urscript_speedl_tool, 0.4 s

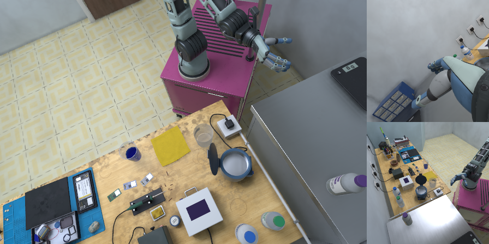R 260 579 478, 97 6 -25, -24 -1 -97, 81, tips 13 -9 103, 18 88 104, 3 89 105, -11 89 102, -24 86 87. Camera 959, -12 91 40, 99 14 0

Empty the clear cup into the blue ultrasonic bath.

speedl(in_tool([-0.053, 0.186, -0.115, -0.67, -0.06, 0.17]), a=5)
rq_move(0)
set_thumb([0.000, 0.000, 0.000])
set_index([0.000, 0.000, 0.000])
set_middle([0.000, 0.000, 0.000])
set_ring([0.000, 0.000, 0.000])
set_little([0.000, 0.005, -0.001])
